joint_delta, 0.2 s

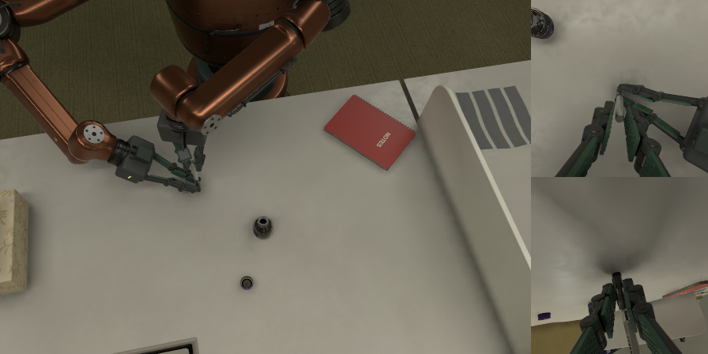R joints 51 84 -68 103 -29 32 91, 597 -210 34, 28 78 -56, -94 34 1, 14. L joints 120 12 -97 50 -60 82 38, 601 -193 142, 0 0 -100, -34 -94 0, 17. Torso joints 246. Camera 1187 -152 1138, -46 11 -88, 19 98 2

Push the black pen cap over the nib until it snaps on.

R501500499500499499501493 L518504509487510524492500
